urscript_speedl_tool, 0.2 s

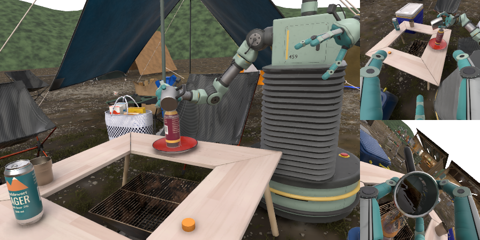R -68 170 1044, 9 -6 -99, -96 -27 -7, 69, tips 0 -54 146, 33 17 146, -32 17 146. L 431 26 829, -83 55 8, -16 -38 91, 142, tips 0 82 147, 71 -41 147, -71 -41 147. Camera 796, -1 26 97, 100 6 0

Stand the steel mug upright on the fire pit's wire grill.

speedl(in_tool([-0.006, -0.002, 0.000, 0.05, -0.18, 0.03]), a=5) # right
rq_move(158) # right
set_thumb([0.000, 0.000, 0.000]) # right
set_index([0.000, 0.000, 0.000]) # right
set_middle([0.000, 0.000, 0.000]) # right
speedl(in_tool([0.000, 0.000, 0.000, 0.00, 0.00, 0.00]), a=5) # left
rq_move(0) # left
set_thumb([0.000, 0.000, 0.000]) # left
set_index([0.000, 0.000, 0.000]) # left
set_middle([0.000, 0.000, 0.000]) # left
